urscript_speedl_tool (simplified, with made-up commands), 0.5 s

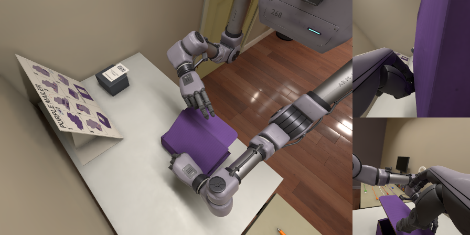R 129 507 350, 48 71 -52, -7 -56 -83, 78, tips 15 0 124, 25 93 125, 5 93 125, -11 40 66, -27 37 59. L 36 680 223, -34 86 39, 56 51 -64, 0, tips 15 -41 124, 21 -51 125, 5 -49 124, -12 -41 61, -27 -39 55. Base. Camera 746, 4 85 52, 100 -4 0

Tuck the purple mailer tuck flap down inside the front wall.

right: speedl(in_tool([-0.004, 0.001, 0.001, 0.01, 0.00, 0.01]), a=5)
right: rq_move(49)
right: set_thumb([0.000, 0.000, 0.000])
right: set_index([0.000, 0.000, 0.000])
right: set_middle([0.000, 0.000, 0.000])
right: set_ring([0.000, 0.000, 0.000])
right: set_little([0.000, 0.000, 0.000])
left: speedl(in_tool([0.000, 0.000, 0.000, 0.00, 0.00, 0.00]), a=5)
left: rq_move(255)
left: set_thumb([0.000, 0.000, 0.000])
left: set_index([0.000, 0.000, 0.000])
left: set_middle([0.000, 0.000, 0.000])
left: set_ring([0.000, 0.000, 0.000])
left: set_little([0.000, 0.000, 0.000])
set_base([0.000, 0.000, 0.000])
